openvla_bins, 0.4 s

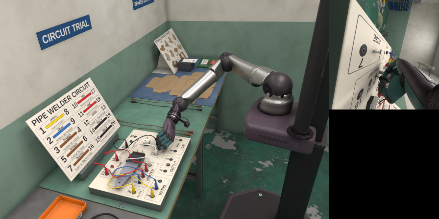R -39 169 1209, -76 64 7, 31 46 -83, 0, tips 18 35 106, 19 55 108, 7 45 64, -10 43 57, -22 41 52. Base. Camera 1591, -7 -86 -50

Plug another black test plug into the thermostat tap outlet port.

133 128 130 128 128 128 0 129 131 127 128 125 127 128 128 127 128 129 127 128 129 127 128 128 128
